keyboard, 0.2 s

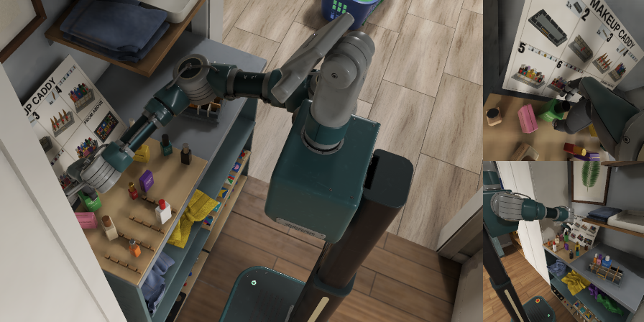R -350 1214 669, 0 100 0, -70 0 71, 50, tips 15 14 124, 24 79 125, 6 79 125, -10 40 66, -21 39 59. Base. Camera 1321, 5 84 54, 100 -6 0

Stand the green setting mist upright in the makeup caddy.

> f2
